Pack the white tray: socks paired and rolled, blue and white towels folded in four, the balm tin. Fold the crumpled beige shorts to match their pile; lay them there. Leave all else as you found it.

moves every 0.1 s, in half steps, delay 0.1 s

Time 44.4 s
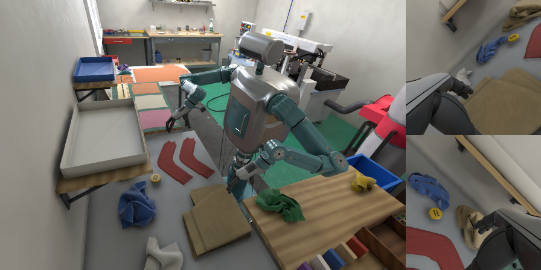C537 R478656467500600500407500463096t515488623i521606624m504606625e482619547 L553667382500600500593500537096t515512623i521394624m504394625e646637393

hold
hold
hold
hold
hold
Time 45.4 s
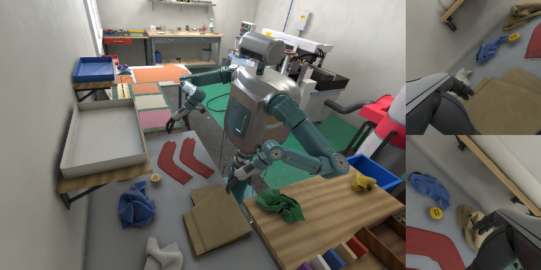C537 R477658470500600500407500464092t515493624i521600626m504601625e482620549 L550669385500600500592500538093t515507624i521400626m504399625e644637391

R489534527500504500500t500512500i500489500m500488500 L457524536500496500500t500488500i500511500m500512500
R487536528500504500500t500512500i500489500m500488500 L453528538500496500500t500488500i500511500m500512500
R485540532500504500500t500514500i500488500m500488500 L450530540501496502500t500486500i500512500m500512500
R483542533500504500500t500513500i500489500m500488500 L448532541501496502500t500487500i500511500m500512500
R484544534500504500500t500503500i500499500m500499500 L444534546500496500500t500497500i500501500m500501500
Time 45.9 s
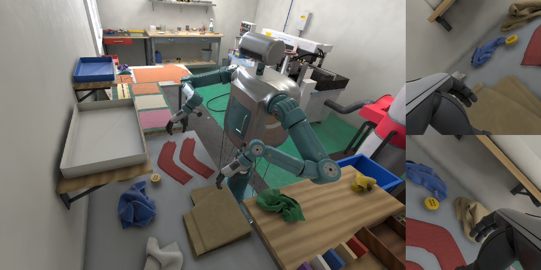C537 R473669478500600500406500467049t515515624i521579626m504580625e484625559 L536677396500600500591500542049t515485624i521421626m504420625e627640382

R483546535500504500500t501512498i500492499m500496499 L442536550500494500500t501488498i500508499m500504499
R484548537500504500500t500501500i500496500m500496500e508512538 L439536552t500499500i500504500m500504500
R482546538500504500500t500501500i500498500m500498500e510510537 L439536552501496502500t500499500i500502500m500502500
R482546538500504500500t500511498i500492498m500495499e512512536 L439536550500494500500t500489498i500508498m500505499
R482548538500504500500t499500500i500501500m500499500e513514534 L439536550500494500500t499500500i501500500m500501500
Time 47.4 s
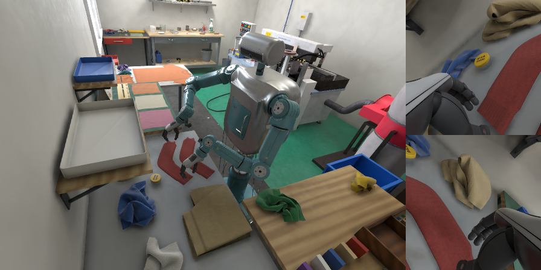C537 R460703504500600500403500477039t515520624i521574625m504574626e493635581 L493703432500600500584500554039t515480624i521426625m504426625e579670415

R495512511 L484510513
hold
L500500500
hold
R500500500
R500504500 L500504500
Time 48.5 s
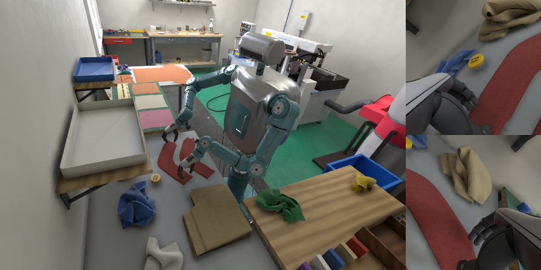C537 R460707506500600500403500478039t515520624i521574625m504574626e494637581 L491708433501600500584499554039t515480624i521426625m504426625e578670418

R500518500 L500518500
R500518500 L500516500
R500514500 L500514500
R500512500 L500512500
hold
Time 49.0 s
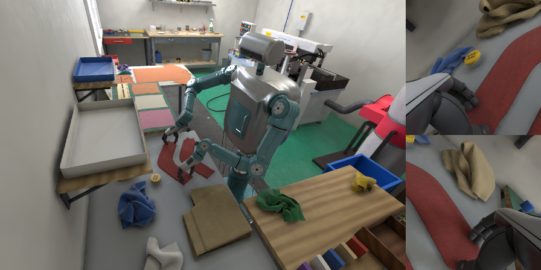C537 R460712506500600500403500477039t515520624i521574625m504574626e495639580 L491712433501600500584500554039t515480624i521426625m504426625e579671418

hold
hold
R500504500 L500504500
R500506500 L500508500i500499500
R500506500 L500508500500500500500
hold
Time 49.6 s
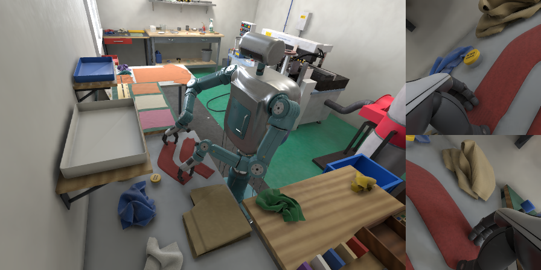C537 R460712506500600500403499478039t515520624i521574625m504574625e495639580 L490712433500600500584501554039t515480624i521427625m504426625e579671419

hold
R500504500t500505500i500496500m500495500 L501504502t500495500i500504500m500504500
hold
R500502500i500495500m500495500 Lm500505500
Rt500504500i500496500m500495500 L502504499t500497500i500504500m500504500
Ri500496500m500495500 Lt500497500i500504500m500504500
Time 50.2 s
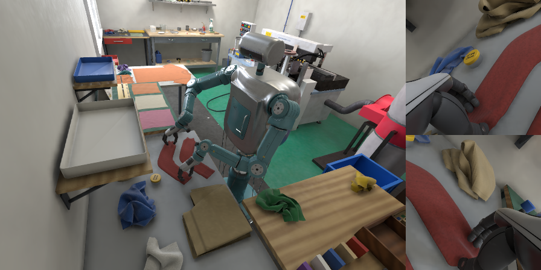C537 R460712505500600500403500478030t515524624i521570625m504569625e495639580 L490712433500600500584500554031t515476624i521430625m504431625e579671419

Rt500503500i500495500m500495500 Lt500497500i500504500m500504500
Rt500503500m500495500 Lt500497500i500504500m500504500
Rt500504500i500495500m500495500 Lt500496500i500504500m500504500
Ri500495500m500495500 Li500504500m500504500
Rt500504500i500495500m500495500 Lt500496500i500504500m500504500
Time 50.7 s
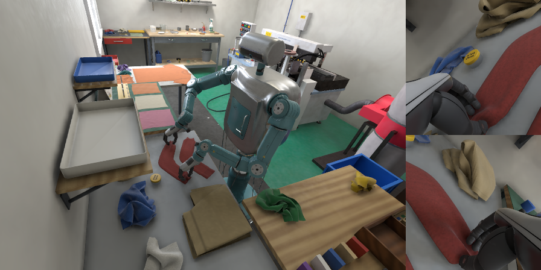C537 R460712505500600500403500478017t516530624i521562625m504561625e495639580 L490712433500600500584500554019t516471624i521436625m504437625e579671418

Rt500504500i500495500m500495500 Lt500496500i500504500m500504500
Rt500504500i500495500m500495500 Li500504500m500504500
Rt499504500i500495500m500495500 Lt499496500i500504500m500504500
Rt499504500i500495500m500495500 Lt499496500i500504500m500504500
Rt500504500i500495500m500495500 Lt500496500i500504500m500504500
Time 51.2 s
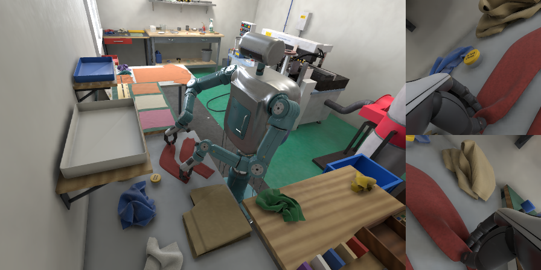C537 R460712505500600500403500478004t515535624i521555626m504553626e495639580 L490712433500600500584500554008t515466624i521443625m504443625e579671418

Rt500505500i500494500m500495500 Lt500495500i500504500m500504500
Rt500505500i500494499m500494500 Lt500495500i500504500m500504500
Rt500507499i500494498 Lt500495500i500504500m500504500
Rt501511497i500493498m500496498 Lt500494500i500505500m500505500
Rt503524491i498485494m501492495 Lt500497499i500506499m500505499
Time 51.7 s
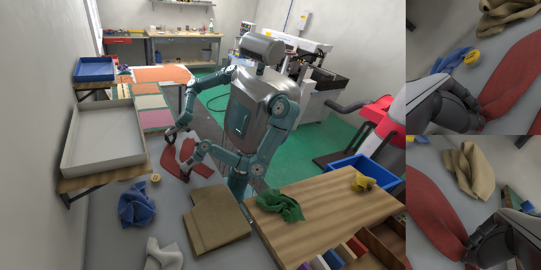C537 R459712505500600500403500478001t515535626i522551626m504549627e495639580 L490712433500600500584500554001t515463626i521446626m504447626e579671418

Rt504535485i497478490m501488493 Li500507498m500502499
Rt505537482i498476488m501487492 Lt501482494i499511496m500505497
Rm500487493 Lt503469488i498517492m501509495
Lt504461482i497522489m501512494
hold
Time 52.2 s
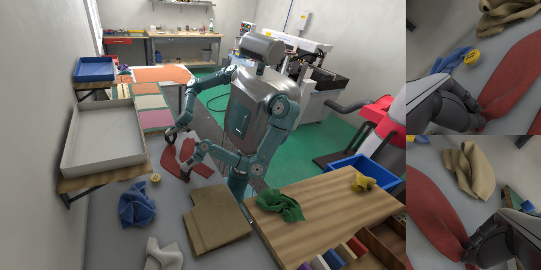C537 R460712506500600500403500478000t515535625i521549625m506550626e495639580 L491712433500600500584500554000t515463625i521448626m505449625e579671418

Lt504463482i498523488
L500502500
R500492500 L501492502
R503480501 L501480502
R504472502e494482506 L503472501
R505470504 L506470501
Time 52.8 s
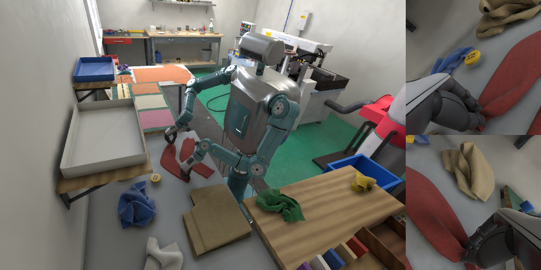C537 R460709506500600500403500478000t515535625i521549625m506550627e494637581 L491709433500600500584500554000t516462625i521447626m506449626e579671418

R506470501 L507470503
R508470502 L507470503
R511470505 L512470504
R514470507 L516470506
R523470509 L523472509e504500492
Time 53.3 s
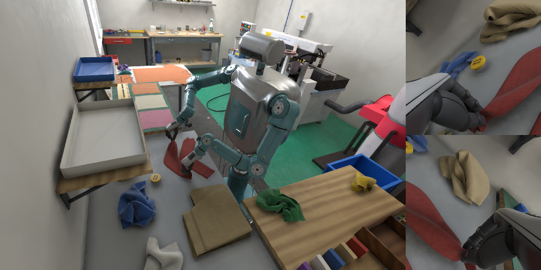C537 R462701507500600500403500478000t515535625i521549625m506550627e494633584 L493701434500600500584500554000t516462625i521447626m506449626e579670417

R528472510 L528472510
R535472513 L535472513
R540472517 L540472517
R545472518 L544472519
R543474517e505486518 L543472517
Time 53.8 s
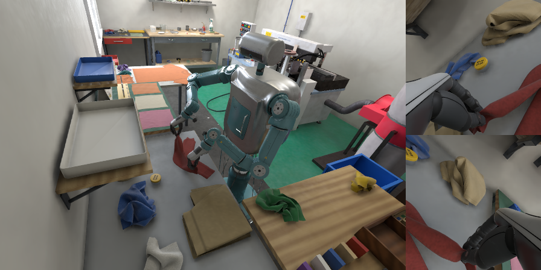C537 R471694510500600500403500478000t515535625i521549625m506550627e496631589 L502694438500600500584500554000t516462625i521447626m506449626e583671417

R528484510 L528484510
R509494503
hold
hold
hold
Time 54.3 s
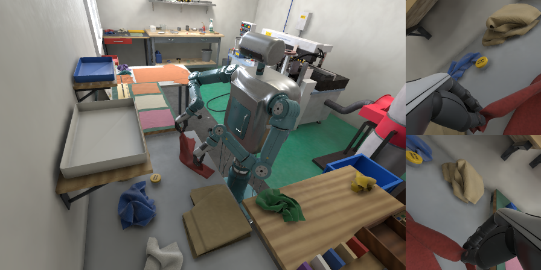C537 R476691512500600500403500478000t515535625i521549625m506550627e496630591 L507691440500600500584500554000t516462625i521447626m506449626e585672417

hold
L500500500
hold
R487500494 L488500496
R471502488 L471500488
R461502485 L461502485
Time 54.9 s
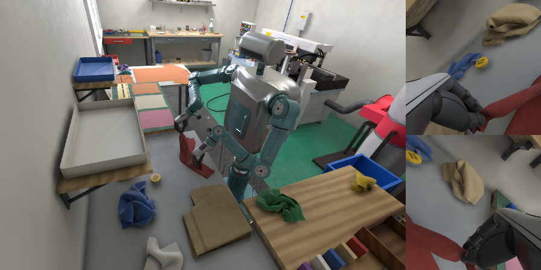C537 R473691511500600500403500478000t515535625i521549625m506550627e495630589 L504691439500600500584500554000t516462625i521447626m506449626e583671417

R464502485 L464504485
R472504490 L472504490
R478506493 L480504492
R485510496 L487510494
R492516496 L491518497
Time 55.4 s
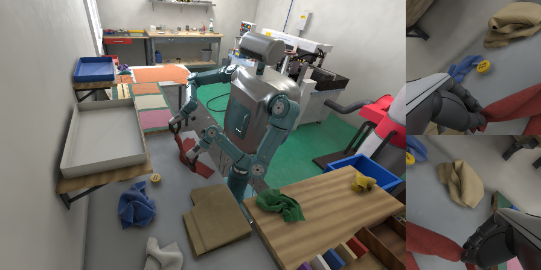C537 R466692508500600500403500478000t515535625i521549625m506550627e494630586 L497692436500600500584500554000t516462625i521447626m506449626e579670417

R495524496 L493524497
R496528498 L496526498
R503526501 L503526501e511502495
R511522505 L512524504e514504496
R520520508 L522520507e521506498
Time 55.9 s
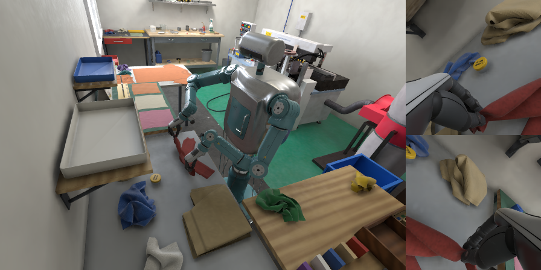C537 R466699508500600500403500477000t515535625i521549625m506550627e495633586 L497699436500600500584500554000t516462625i521447626m506449626e581671417

R529518512 L529518512
R536518515e508504512 L533516514
R536516515 L536516515
R535516513 L536516515
R536516515 L536516515
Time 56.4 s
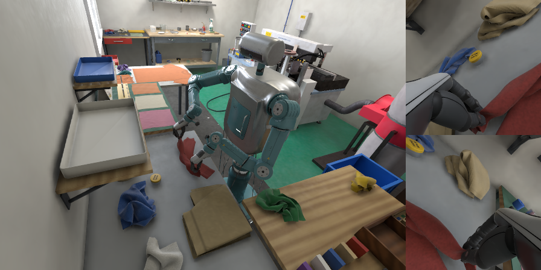C537 R475703512500600500403500478000t515535625i521549625m506550627e497635588 L506703439500600500584500554000t516462625i521447626m506449626e589673417

R536516515 L536516515
R537514516 L539514515
R536514515 L538514513
R535514513 L533512514
R531512511 L529512512
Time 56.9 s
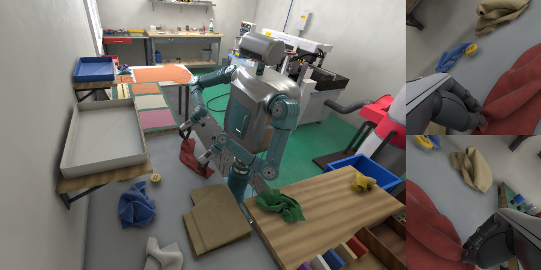C537 R485707516500600500403500478000t515535625i521549625m506550627e501638592 L516707443500600500584500554000t516462625i521447626m506449626e598674418

R527510511 L527512511e521498496
R524510511 L523510509
R523510509 L522510507
R519508507 L520508508
R516508506 L517506508
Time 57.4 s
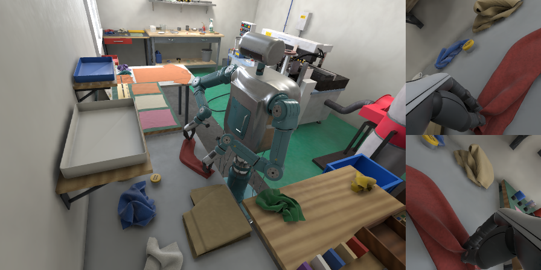C537 R491710518500600500403500478000t515535625i521549625m506550627e503640593 L522710446500600500584500554000t516462625i521447626m506449626e603674418

R511506505e500498500 L512506504
hold
hold
hold
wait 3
R500502500t503530487i498485493m499492495 Lt503471487i498517492m499506496
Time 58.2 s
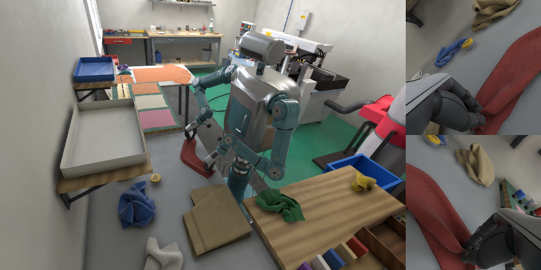C537 R492710519500600500403500478000t515535625i521549625m506550627e503640593 L523710446500600500584500554000t516462625i521447626m506449626e604674418

Rt501508496i500504499m498510499 L500502500t500493496i499498498m498491499
Rt500485499i500523500m498522499 Lt499516499i499483500m499479500
Rt500479500i500527500m499524499 Lt499523500i499480500m499477500
Rt500479500i499523499 Lt499524500i499478500m500484500
Rt500490500i499510500 Lt500511500i500489500
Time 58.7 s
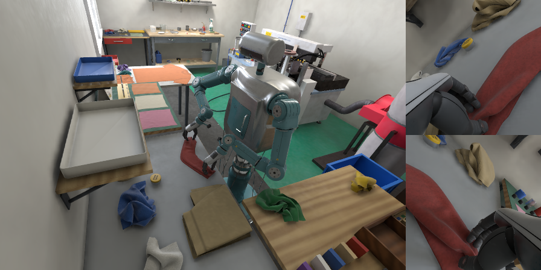C537 R492711519500600500403500478041t515519625i522575625m504575625e503640593 L523711446500600500584500554039t515481625i521427626m504425625e604674418

Rt500498500i499502500
hold
Ri500499500 Lt500499500
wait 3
R500496500 L500496500
R500482500500494500500 L500484500
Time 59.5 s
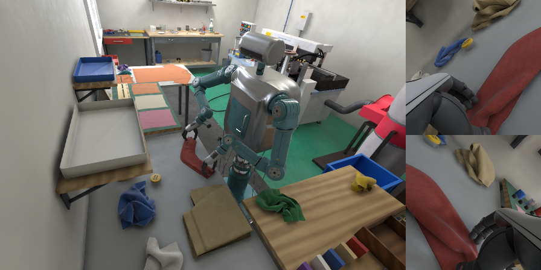C537 R492711519500600500403500478045t515517625i521577625m504577625e503640593 L524711446500600500584500554045t515483624i521423626m504423625e604674418

R499468503500490500500 L499470498
R499466503500486500500 L501466497
R499470503500484500500 L501466497
R499478503500478500500 L499470496500508500500
R501484504500470500500 L501474494500518500500
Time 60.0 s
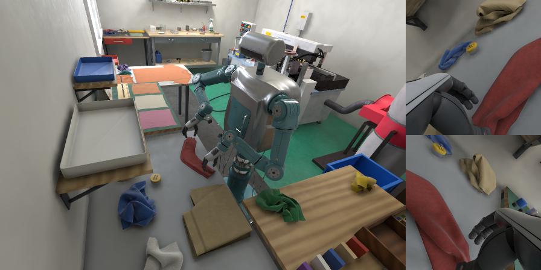C537 R492703519500600500407500464045t515517625i521577625m504577625e503634598 L523702446500600500585500552045t515483624i521423626m504423625e602674417

R499488506500464500500 L502474492500524500500
R501490504500462500500 L501474490500524500500
R499490506500464500500 L500476486500522500500
R499492506499464498500 L499476484500522500500e497480456
R499492506499464498500 L501478483500524500500
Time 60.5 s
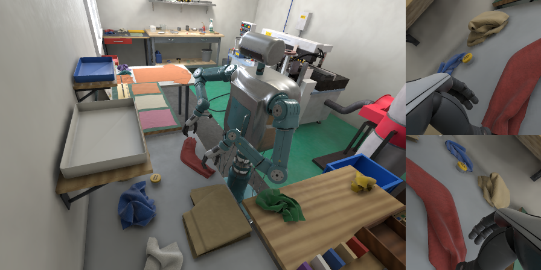C537 R492700521500600500424500435045t515517625i521577625m504577625e505625605 L524696443500600500594500533045t515483624i521423626m504423625e602669408

R501494504500464500500 L500478481500524500500
R500494507500464500500 L498480479500522500500
R500496507500464500500 L499480477500522500500
R500496507500464500500e499472510 L500484474502522499500
R501498509500464500500 L498486472502522499500
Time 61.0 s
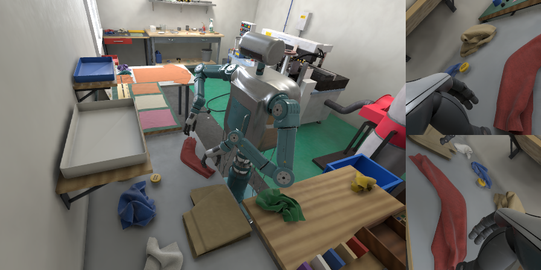C537 R492699522500600500450500414045t515517625i521577625m504577625e507618609 L524690437500600500599500512045t515483624i521423626m504423625e604662396

R501498509499464498500 L498486472500524500500
R500498507499466498500 L498488472500522500500
R498498504500478500500 L500494481500512500500
hold
hold
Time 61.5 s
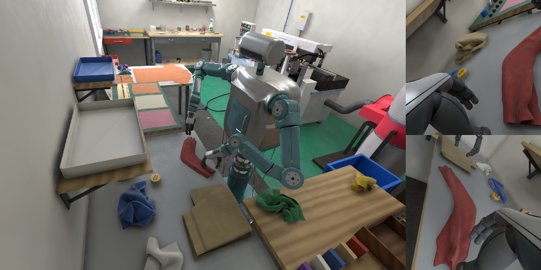C537 R492698524500600500471500404045t515517625i521577625m504577625e506614610 L523688431500600500600500498045t515483624i521423626m504423625e606656389

L500500500500500500500
R500502500500498500500t500504500i500497500m500497500
R499514498500490500500t500506500i500495500m500495500
R498528494500482500500i500495500m500495500
R497532492500478500500t500504500i500495500m500495500
R498530494500478500500t500507498i500496499m500497499
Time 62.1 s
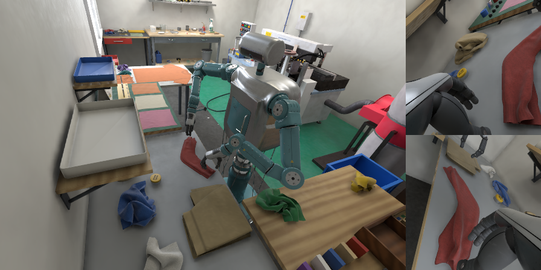C537 R492702523500600500480500402035t515522625i521572625m504572625e503615607 L523688431500600500600500498045t515483624i521423626m504423625e606656389

R499526496500478500500t500502500i500498500m500498500
R499524498500478500500t500506499i500497500m500498500
R497522499500486500500t501511497i500493498m500496499
R499520498t500498500i500501500m500500501
R502518499m500501500
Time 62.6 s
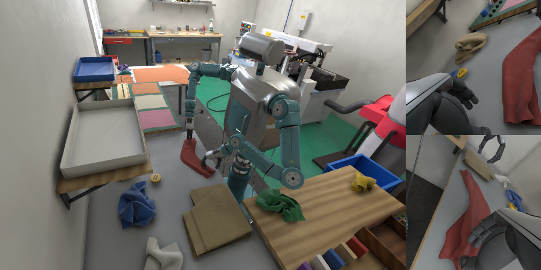C537 R491709522500600499496499400019t516532623i521565624m504567625e498615601 L523688431500600500600500498045t515483624i521423626m504423625e606656389

R501516502
R500514500m500501500
R500512500
hold
hold
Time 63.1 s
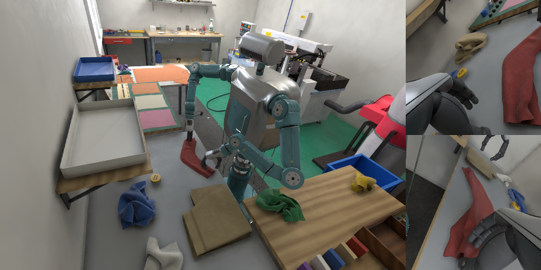C537 R492712522500600499496499400029t515525624i521568625m504569625e498617600 L523688431500600500600500498045t515483624i521423626m504423625e606656389

Rt500502500i500499501m500498500
Rt500504500i500497500m500495500
Rt500504500i500497500
R499506503t500504500i500496500m500495500
Rt500504500m500495500
Ri500496500m500495500
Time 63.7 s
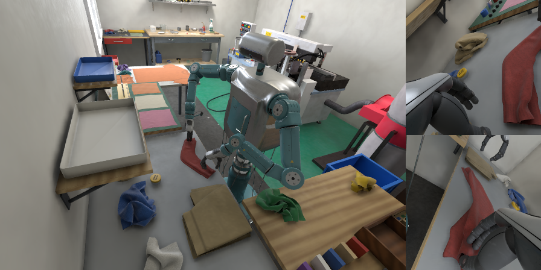C537 R491712522500600499496499400020t515529624i521565625m504563625e497617600 L523688431500600500600500498045t515483624i521423626m504423625e606656389

R501506504503500501500t500503500i500496500m500495500
Rt500503500i500496500m500495500
Rt500504500i500496500m500495500
Rt500504500i500496500m500495500
R501506504t500504500i500496500m500494500
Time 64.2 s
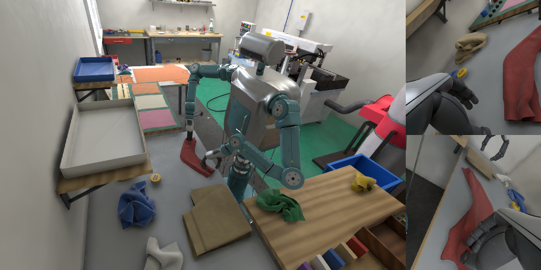C537 R491712522500600499496499400009t515534624i521559625m504556626e498617600 L523688431500600500600500498045t515483624i521423626m504423625e606656389

Rt500504500i500496500m500494499
Rt500504500i500496500m500494499
Rt500505500i500496500m500494499
Rt499505500i500495500m500495500
R501506504t499507500i500495500
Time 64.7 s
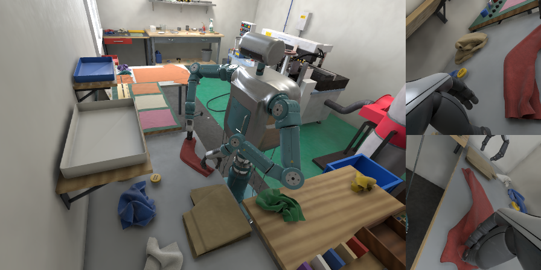C537 R491712522500600499496499400000t516537625i521554626m504550626e498617600 L523688431500600500600500498045t515483624i521423626m504423625e606656389

Rt500503499i500494499m500499499
Rt500511497m501495498
Rt502524491i499487494m501491495
Rt503535484i498480490m501487493
Rt504538481i498478488m501486492
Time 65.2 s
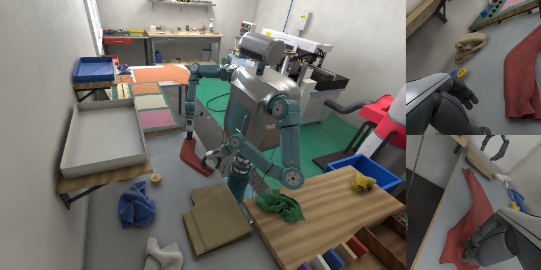C537 R491712522500600499496499400000t516537626i521551626m504550626e498617600 L523688431500600500600500498045t515483624i521423626m504423625e606656389

hold
hold
Ri498478489
hold
Rt504536482
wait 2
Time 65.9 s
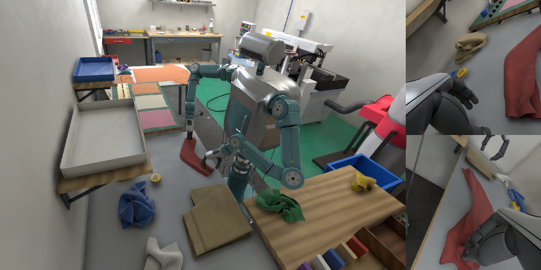C537 R491712522500600499496499400000t516539625i521551626m505548625e498617600 L523688431500600500600500498045t515483624i521423626m504423625e606656389

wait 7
R501504504t504534483i498479489
R501500504t502521491i499490495m500499497
R499498503t500496498i500512501m499510499
R498496501t499480500i500521500m499523501
R498496501t499477500i500520500m500520501
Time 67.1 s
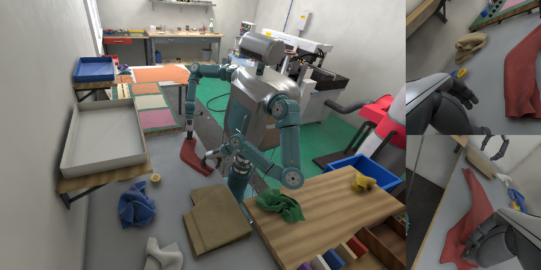C537 R491711522500600500496500400009t516535624i521560626m504558625e498616600 L523688431500600500600500498045t515483624i521423626m504423625e606656389

R500496500i500519498m500516500
R499496498t500494500i500509499
R497496499i500502500m500504500
R498496501496500501500i500498501e506502506
R499496503493500500500e509500511
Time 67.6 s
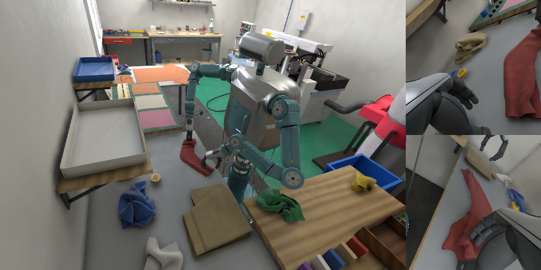C537 R491710522500600499496499400041t515519625i521576625m504574625e498616601 L523688431500600500600500498045t515483624i521423626m504423625e606656389

R499498506490500499500i500498500e507496510
R497498507490500499500i500499500
R497498507490500499500e501494502
R496500505491500501500
R498506504
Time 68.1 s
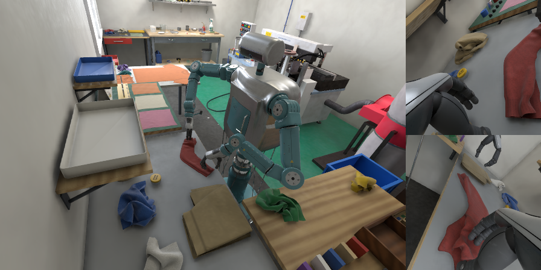C537 R490709523500599490496490401040t515519625i521574625m504574625e499614602 L523688431500600500600500498045t515483624i521423626m504423625e606656389

R498508501
R500512500
R500516500
hold
R501506502
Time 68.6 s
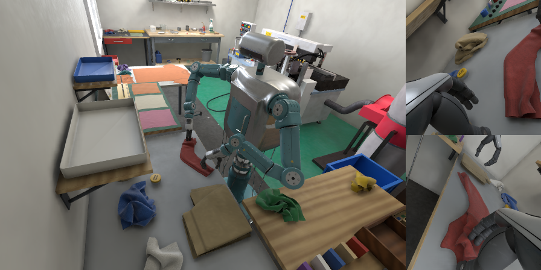C537 R490712523499599490496490401040t515519625i521574625m504574625e499616602 L524688431500600500600500498045t515483624i521423626m504423625e606656389

hold
hold
R503506498504500499500t500503500i500497500m500497500e498504497
R503508498509500499500t500505500i500495500m500495500e496504493
Rt500505500i500495500m500495500
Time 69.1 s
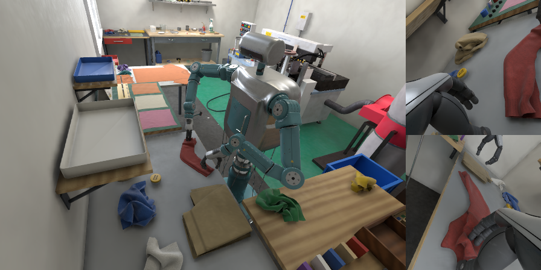C537 R490712523500600493496493400036t515520625i521572625m504572625e499616601 L523688431500600500600500498045t515483624i521423626m504423625e606656389

R502506499t500505500i500495500m500495500
Rt500505500i500495500m500495500
R501506502498500501500t500505500i500495500m500495500
R501506502497500499500t500505500i500494500m500495500e501504502
R501506502497500499500t500506500i500494500m500495500e501504502
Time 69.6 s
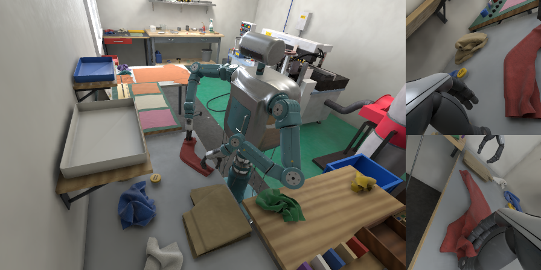C537 R490712523500600493496493400023t515526625i521565626m504565626e499616601 L524688431500600500600500498045t515483624i521423626m504423625e606656389

R501506502496500501500t500506500i500494500m500495500e501502502
R501506502496500501500t500506500i500494500m500494500e503504501
R501506502494500499500t500506500i500494500m500494500e510512508
R501506502493500500500t500506500i500493500m500494500e518522512
R502506503493500500500t500506499i500493499m500494499
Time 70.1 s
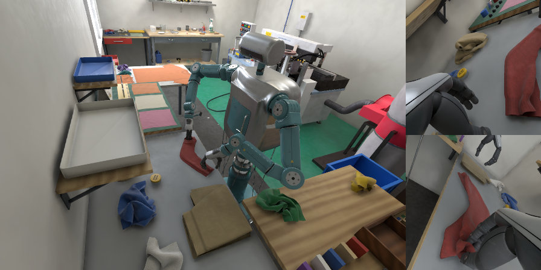C537 R490712523500599488496488401007t515535625i521556626m504557626e501618603 L524688431500600500600500498045t515483624i521423626m504423625e606656389

Rt500506500i500492499m500494500
R503504501496500501500t500505500i500493499m500494500
R501504502496500501500t500500499i500493498m500493499
Rt500505499i500496499m500497499
Rt502518494i499490496m500493496
